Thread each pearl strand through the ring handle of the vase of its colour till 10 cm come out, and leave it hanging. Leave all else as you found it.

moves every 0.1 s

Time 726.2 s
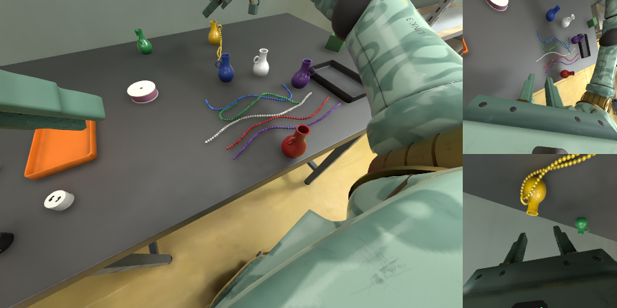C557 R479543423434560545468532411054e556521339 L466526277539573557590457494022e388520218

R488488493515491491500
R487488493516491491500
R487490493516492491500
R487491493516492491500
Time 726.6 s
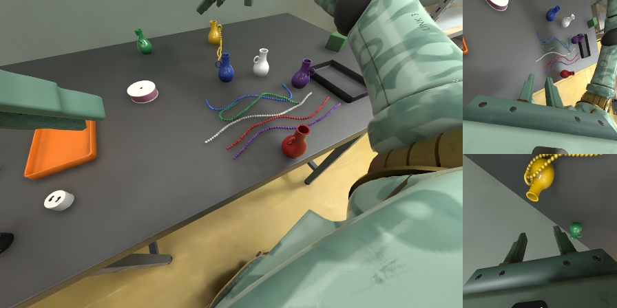C557 R473539421436558551484555418054e556519339 L466526277539573557590457494022e388520218

R486491492515492491500
R485492492515492490500e495492499
R486493492515492490500
R486493493515492490500
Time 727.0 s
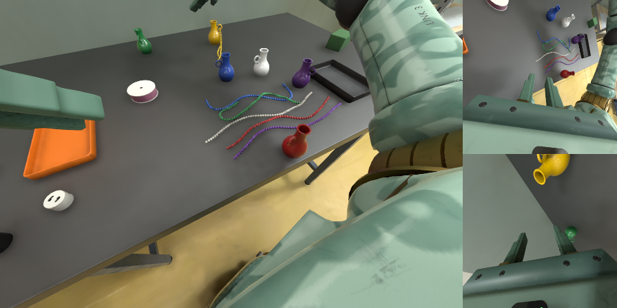C557 R467535417438555555503573431054e555517338 L466526277539573557590457494022e388520218

R486495493515492490500
R485495492515493489500
R484496492515493489500
R484496492515493489500
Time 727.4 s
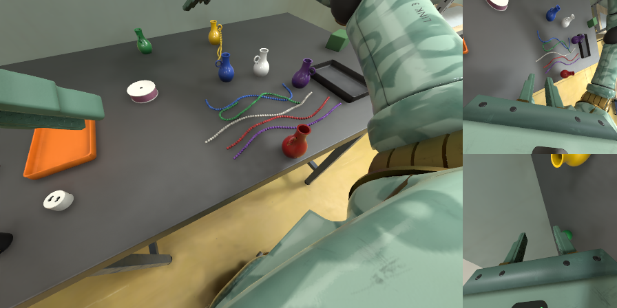C557 R460534415440552560523584450054e552515338 L466526277539573557590457494022e388520218

R485498493514493489500
R485498493514493489500e489494499
R484499493514493488500e488494498
R484499493515494488500e488495498
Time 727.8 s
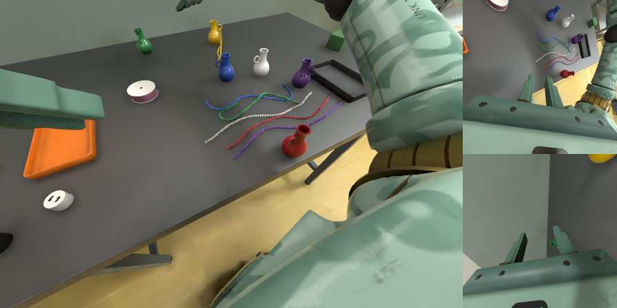C557 R453534412442550565542586471054e548513338 L466526277539573557590457494022e388520218

R484501493514494488500e488497498
R484502493514494488500e488498498
R484502493514494487500e486498498
R484503493514494487500e485498498
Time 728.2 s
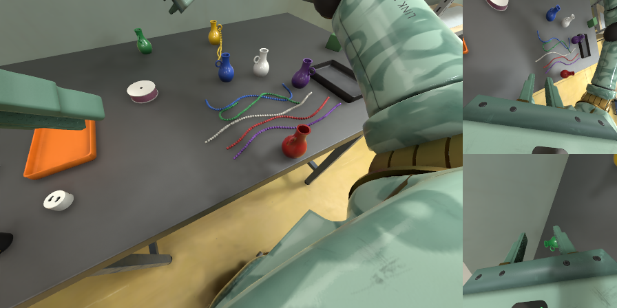C557 R446535409445546569559581493054e542512337 L466526277539573557590457494022e388520218

R484503494513494487500
R484504494514494487500
R485505494514494487500
R485506494513495486500
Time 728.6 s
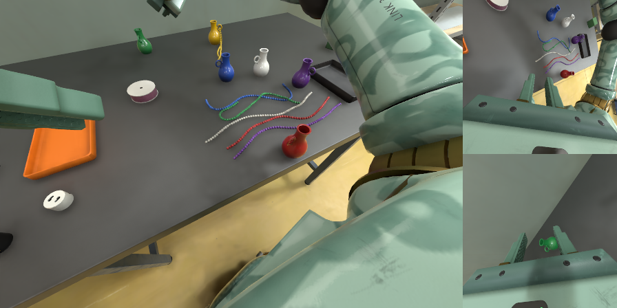C557 R440537407447543573573567514054e536512336 L466526277539573557590457494022e388520218

R485507495513495486500
R485508495513495486500
R485508495513495486500
R485508495513495486500
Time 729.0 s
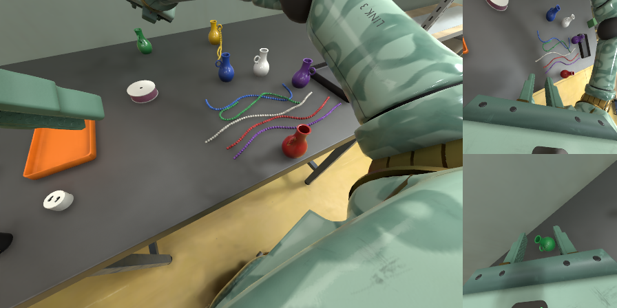C557 R433541405450539577583546531054e529513334 L466526277539573557590457494022e388520218

R486509496513496486500e481500493
R487511497512496485500e480502493
R486511497512496485500e481506493
R487512497512496485500e481507493
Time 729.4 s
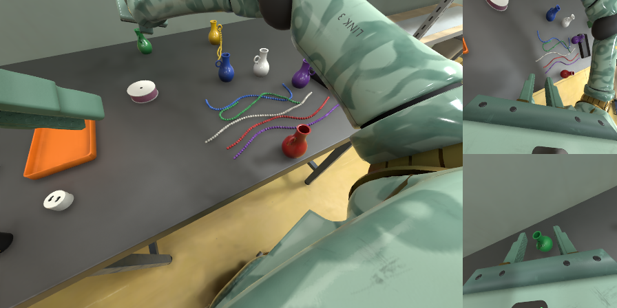C557 R427546404453536581588520543054e521515331 L466526277539573557590457494022e388520218

R488512497512496485500
R489511498511497486500
R492508498507498491500
R497502499
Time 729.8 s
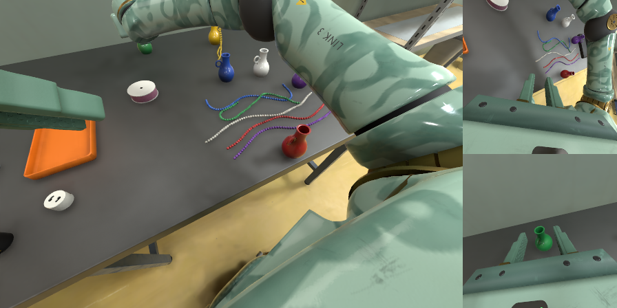C557 R423550403455533583588500548054e514518328 L466526277539573557590457494022e388520218

hold
hold
R497503503
R494507507
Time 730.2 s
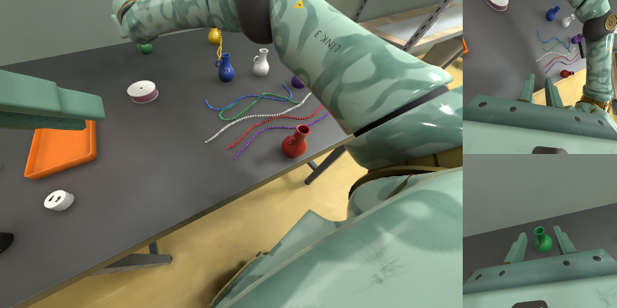C557 R422551404455533583588500548054e513519328 L466526277539573557590457494022e388520218

R492508511
R493506514
R493504512
R495502508
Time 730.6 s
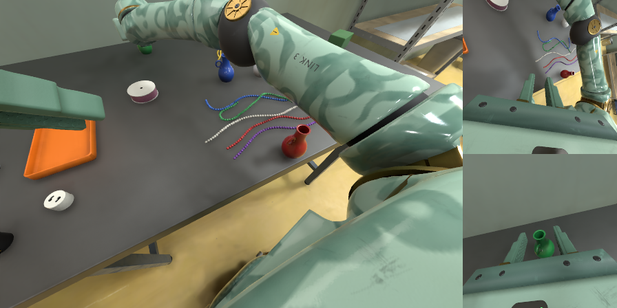C557 R419554409455533583588500548054e505526325 L466526277539573557590457494022e388520218

R498500504
R500499501
hold
hold
R501499500500500500460
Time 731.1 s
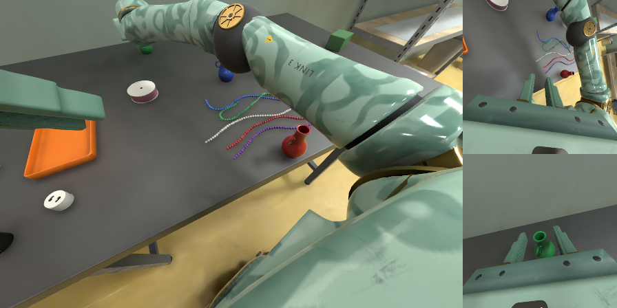C557 R418554410455533583588500548054e503528323 L466526277539573557590457494022e388520218

R501499500500500500460
R501499500500500500460
R500499499500501500478
hold
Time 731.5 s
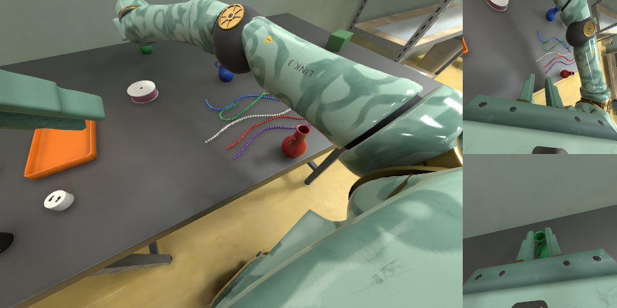C557 R419554410456533583588500547022e503529323 L466526277539573557590457494022e388520218

R500499499
hold
hold
R503489499500499503500
R507479497499498506500
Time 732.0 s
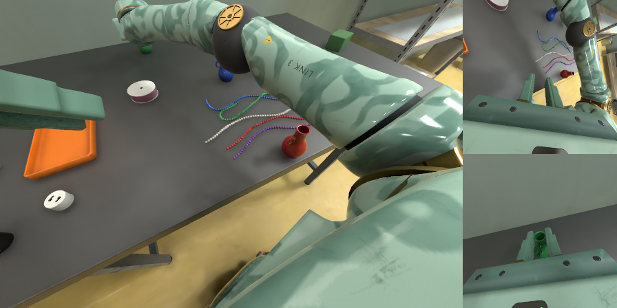C557 R419553410455533583588501547022e504528324 L466526277539573557590457494022e388520218

R515473495498498511500
R522474492496498516500
R528478490494498518500 L503501502501501501500
R531480486493497519500e555483519 L506503506501502502500
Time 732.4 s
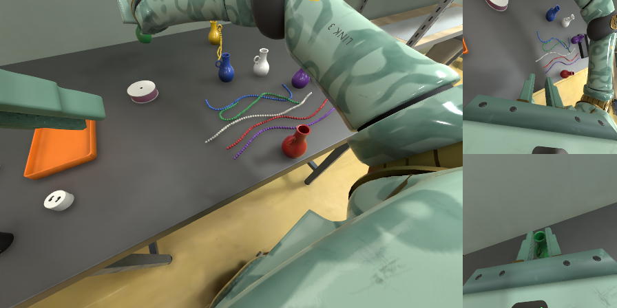C557 R427544407447527580585521549022e522517332 L467526277539573557590457493022e388520218

R533482482494497519500 L514509516502504504500
R535485480493496518500 L522514526504507506500
R534488478493496517500 L529518534505509507500
R531490477494496516500 L532520537505510508500
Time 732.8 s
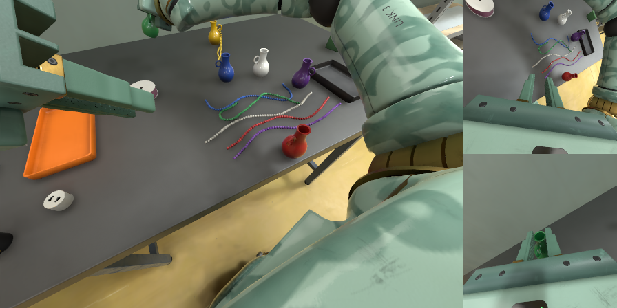C557 R441538399437520575573547549022e545516338 L475532287538573556592465483022e393520228

R523493480495497513500 L533521539506510508500
R514496487497498508500 L532521539506510508500
R505498494 L532522538505509508500
R501498498500500501500 L532523538506509507500
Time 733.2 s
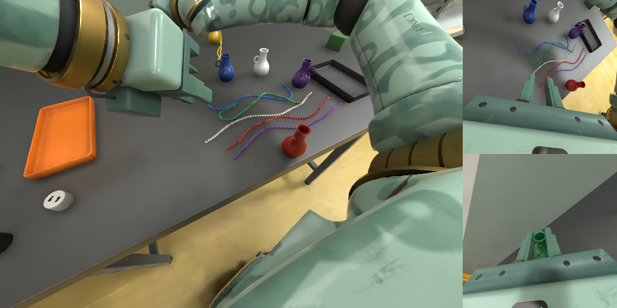C557 R447536393432516572565558549022e556519339 L488541304538574555592477468022e405521243

L532524538506510507500
L531524537506510508500
L530525536506510508500
R501498499 L529526534506510508500
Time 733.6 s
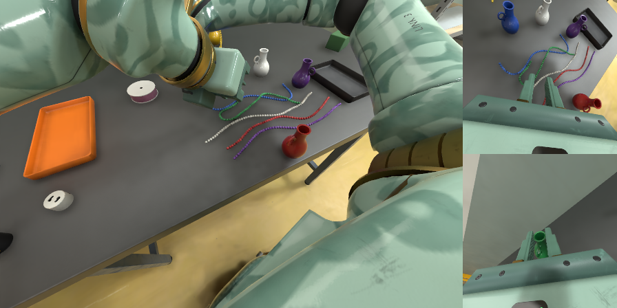C557 R447536393433515572565558548022e556519339 L501552320538574555588490453022e419525254

L523523527505509507500
L516517519504507506500
L508509510503504503500
L503502503
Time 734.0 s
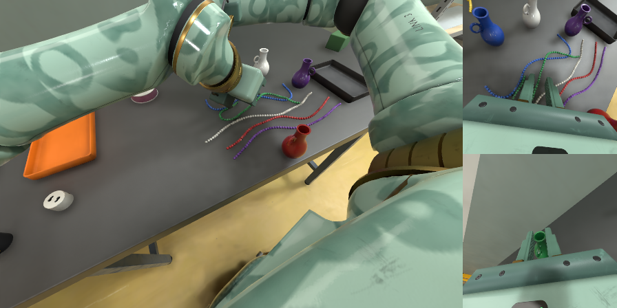C557 R447536393433515572565558548022e556519339 L508560329537575555583500444022e428527258

hold
hold
L500508500500500500493
L500516500
